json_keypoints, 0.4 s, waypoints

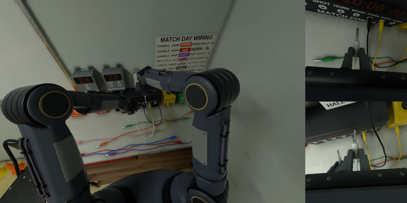R 580 -51 242, 42 1 -91, -11 -99 -6, 13. L 546 32 133, 42 -25 -87, 0 -96 28, 13. Base. Camera 52 -13 726, 68 -11 -72, -16 -99 0
{"right": {"points": [528.7, -52.4, 351.0, 581.5, -35.1, 243.3, 577.7, -67.8, 241.3]}, "left": {"points": [496.1, 61.6, 237.4, 546.3, 15.5, 137.2, 546.2, 47.7, 128.0]}, "base": [0.0, 0.0, 0.000]}

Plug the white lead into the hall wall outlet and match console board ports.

{"right": {"points": [591.4, -35.4, 357.3, 641.7, -17.9, 249.2, 641.6, -37.8, 247.8]}, "left": {"points": [536.3, 46.1, 172.3, 587.0, 6.4, 70.5, 586.9, 25.8, 64.9]}, "base": [-0.1, 0.0, 0.000]}
